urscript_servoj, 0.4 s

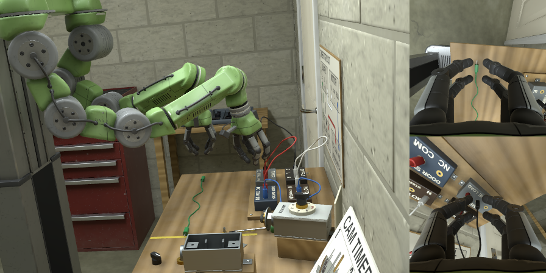R joints -26 16 42 54 143 121 31, 585 70 107, 20 17 -96, -71 71 -2, 16, tips 18 -16 146, 18 16 147, -18 17 147, -18 -18 147. L joints -6 -44 88 68 51 -149 -114, 402 207 104, -1 17 -99, 100 4 0, 16, tips 18 16 147, 18 -16 147, -18 -17 147, -18 17 146. Torso joints 761. Base. Camera 649 -1298 544, -15 96 -25, 99 12 -10
servoj([-0.4573, 0.2818, 0.7355, 0.9444, 2.4904, 2.1036, 0.5385]) # right
rq_move(223) # right
set_thumb([0.018, -0.016, 0.146]) # right
set_index([0.018, 0.016, 0.147]) # right
set_middle([-0.018, 0.017, 0.147]) # right
set_ring([-0.018, -0.018, 0.147]) # right
servoj([-0.1052, -0.7634, 1.5328, 1.1909, 0.8863, -2.6069, -1.9946]) # left
rq_move(222) # left
set_thumb([0.018, 0.016, 0.147]) # left
set_index([0.018, -0.016, 0.147]) # left
set_middle([-0.018, -0.017, 0.147]) # left
set_ring([-0.018, 0.017, 0.146]) # left
set_torso([0.761])
set_base([0.000, 0.000, 0.0000])

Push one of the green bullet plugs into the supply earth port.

servoj([-0.3933, 0.0661, 1.0539, 0.9181, 2.2424, 2.4408, 0.0113]) # right
set_ring([-0.018, -0.017, 0.147]) # right
servoj([-0.2163, -0.7272, 1.5021, 1.1504, 0.7618, -2.6249, -1.9190]) # left
set_middle([-0.018, -0.016, 0.147]) # left
set_ring([-0.018, 0.017, 0.147]) # left
set_base([0.000, 0.000, 0.0001])
